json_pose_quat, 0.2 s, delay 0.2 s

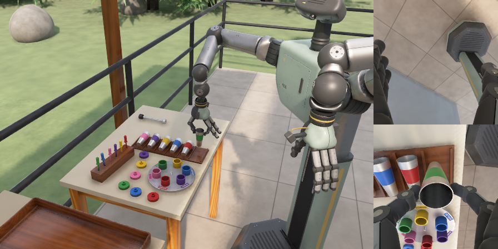R 421 -287 129, 0 0 -100, -82 57 0, 37, tips 0 -28 145, 23 97 134, 0 27 146, -23 97 134. L 335 447 438, 0 0 -100, 0 -100 0, 126, tips 0 76 145, 23 -74 147, 0 -74 147, -23 -74 147. Base. Camera 834 1042 974, -22 -84 -50, -97 24 1
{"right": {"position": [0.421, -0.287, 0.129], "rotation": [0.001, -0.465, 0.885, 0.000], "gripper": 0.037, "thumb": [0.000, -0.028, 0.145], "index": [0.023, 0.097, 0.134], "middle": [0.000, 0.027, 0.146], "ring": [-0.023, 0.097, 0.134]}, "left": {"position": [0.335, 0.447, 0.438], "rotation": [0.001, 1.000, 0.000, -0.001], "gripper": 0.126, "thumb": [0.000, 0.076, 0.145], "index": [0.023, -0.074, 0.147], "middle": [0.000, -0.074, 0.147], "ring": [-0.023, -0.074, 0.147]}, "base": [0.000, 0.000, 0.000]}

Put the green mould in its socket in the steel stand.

{"right": {"position": [0.503, -0.251, 0.154], "rotation": [0.021, -0.483, 0.875, 0.010], "gripper": 0.022, "thumb": [0.000, -0.026, 0.144], "index": [0.023, 0.098, 0.133], "middle": [0.000, 0.024, 0.146], "ring": [-0.023, 0.098, 0.133]}, "left": {"position": [0.337, 0.448, 0.437]}}
